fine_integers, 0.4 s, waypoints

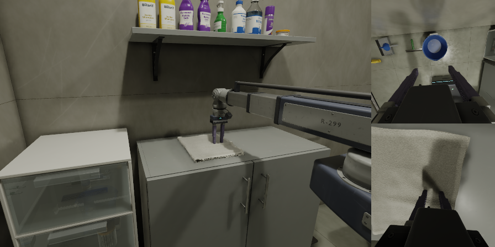R 103 -807 820, 0 0 -100, -100 0 0, 30. L 793 170 820, 0 0 -100, 0 -100 0, 80. Camera 561 53 1182, -30 -92 -27, -95 31 0
10273,-80727,81976,22214,-22213,28,3045,79258,16952,82037,-31403,2,12,8000

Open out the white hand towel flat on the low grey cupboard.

928,-80093,81948,22196,-22193,23,3047,79257,16953,82076,-31408,1,13,8000
